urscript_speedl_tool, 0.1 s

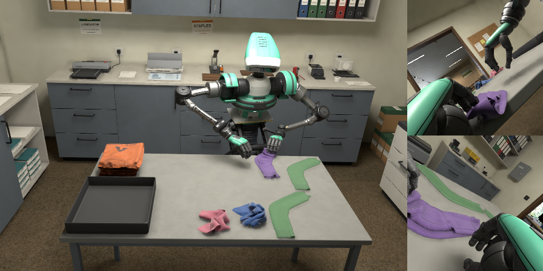R 269 957 1720, 31 93 -21, 78 -38 -50, 21, tips 15 29 124, 21 65 125, 4 65 125, -13 65 122, -28 68 110. L 429 993 1839, -31 69 -65, 29 72 63, 4, tips 17 -42 122, 22 -62 126, 4 -60 125, -13 -56 122, -27 -57 109. Base. Camera 1012, 1 44 90, 100 -3 0

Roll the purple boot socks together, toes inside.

speedl(in_tool([0.000, 0.000, 0.000, 0.00, 0.00, 0.00]), a=5) # right
rq_move(200) # right
set_thumb([0.000, 0.000, 0.000]) # right
set_index([0.000, 0.000, 0.000]) # right
set_middle([0.000, 0.000, 0.000]) # right
set_ring([0.000, 0.000, 0.000]) # right
set_little([0.000, 0.000, 0.000]) # right
speedl(in_tool([0.006, -0.041, -0.025, -0.55, 0.00, -0.01]), a=5) # left
rq_move(255) # left
set_thumb([0.000, 0.000, 0.000]) # left
set_index([0.000, 0.000, 0.000]) # left
set_middle([0.000, 0.000, 0.000]) # left
set_ring([0.000, 0.000, 0.000]) # left
set_little([0.000, 0.000, 0.000]) # left
set_base([0.000, 0.000, 0.00])
